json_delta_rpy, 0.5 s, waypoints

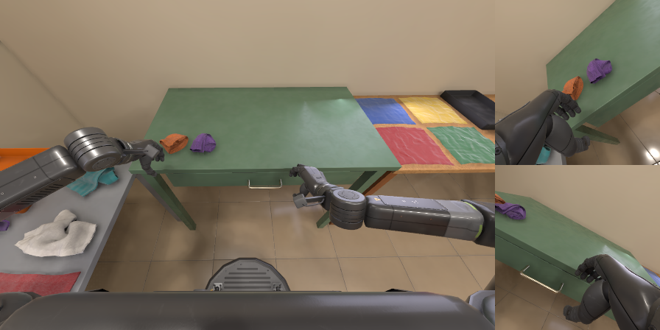R 382 -164 895, 27 23 -93, 96 2 28, 60, tips 15 9 124, 21 84 125, 4 85 125, -13 85 122, -28 87 109. L 418 302 958, 0 0 -100, -100 1 0, 46, tips 15 -16 124, 21 -78 126, 4 -77 125, -12 -78 122, -28 -80 109. Base. Head 0 52. Camera 73 0 1417, 60 0 -80, 0 -100 0

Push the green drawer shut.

{"right": {"position": {"x": -17.4, "y": -61.1, "z": 34.3}, "rotation": {"roll": -2.8, "pitch": 6.6, "yaw": -0.7}, "thumb": {"thumb_x": 0.1, "thumb_y": 0.1, "thumb_z": 0.0}, "index": {"index_x": 0.0, "index_y": 0.2, "index_z": 0.0}, "middle": {"middle_x": 0.0, "middle_y": 0.2, "middle_z": 0.0}, "ring": {"ring_x": -0.1, "ring_y": 0.2, "ring_z": 0.0}, "little": {"little_x": 0.1, "little_y": -0.9, "little_z": 0.2}}, "left": {"position": {"x": -0.1, "y": -0.2, "z": 0.0}, "thumb": {"thumb_x": -0.1, "thumb_y": -0.2, "thumb_z": 0.1}, "index": {"index_x": 0.0, "index_y": 0.2, "index_z": 0.0}, "middle": {"middle_x": 0.0, "middle_y": -0.1, "middle_z": 0.0}, "ring": {"ring_x": 0.0, "ring_y": -0.1, "ring_z": 0.0}, "little": {"little_x": 0.1, "little_y": -0.2, "little_z": 0.0}}, "base": {"forward": 0.1, "left": -0.2, "turn_left": 0.0}}
